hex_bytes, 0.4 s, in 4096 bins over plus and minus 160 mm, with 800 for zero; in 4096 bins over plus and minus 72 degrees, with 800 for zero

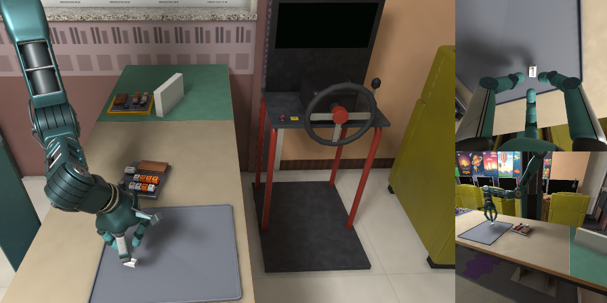R -226 636 505, 0 100 0, -71 0 -70, 28, tips 0 -23 152, 19 11 152, -19 11 153. Base. Camera 1495, 0 58 81, 100 -1 0

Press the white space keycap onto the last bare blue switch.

806811896800800800CEF800800800800800800800800800800800800
